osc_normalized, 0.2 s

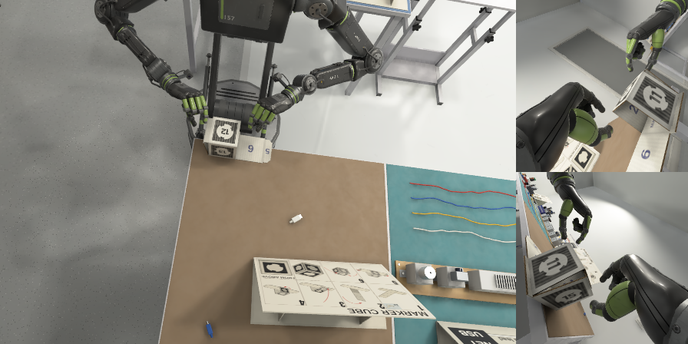R 402 -99 106, 80 40 -45, 8 66 74, 23, tips 15 20 124, 15 74 125, 6 44 74, -10 40 67, -21 39 59. L 398 84 113, 71 -36 -60, -30 62 -72, 15, tips 15 -26 124, 15 -68 125, 6 -43 74, -10 -40 66, -22 -39 60. Base. Camera 935 32 1101, -36 7 -93, -10 99 12

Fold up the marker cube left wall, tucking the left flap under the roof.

[0.032, 0.044, 0.064, -0.215, 0.060, 0.074, 0.51, 0.000, 0.000, 0.000, 0.000, 0.000, 0.000, 0.000, 0.000, 0.000, 0.000, 0.000, 0.000, 0.000, 0.000, 0.000, -0.101, 0.107, -0.098, 0.067, -0.084, -0.128, 0.68, 0.000, 0.000, 0.000, 0.000, 0.000, 0.000, 0.000, 0.000, 0.000, 0.000, 0.000, 0.000, 0.000, 0.000, 0.000, 0.000, 0.000, 0.000]
